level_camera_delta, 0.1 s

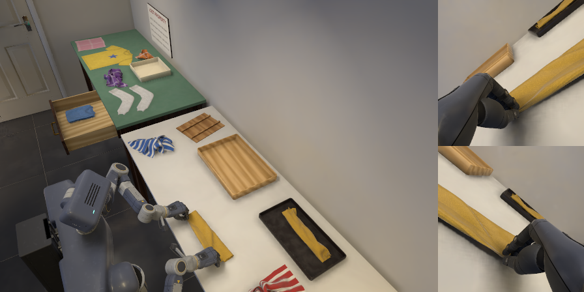R -24 1331 727, 30 93 21, 77 -37 52, 0, tips 14 39 125, 21 51 126, 4 50 125, -13 47 122, -27 49 110. L -166 1331 956, 32 93 20, -79 37 -49, 0, tips 15 -40 125, 21 -52 126, 4 -48 126, -13 -47 121, -28 -49 109. Base. Camera 2159, 0 66 75, 100 0 0

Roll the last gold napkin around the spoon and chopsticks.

R495502496499501502500t502518494i499489496m500496498r500500500l500500500 L498502499498500503500t501483493i499510497m501505497r500500500l500500500 B500500500
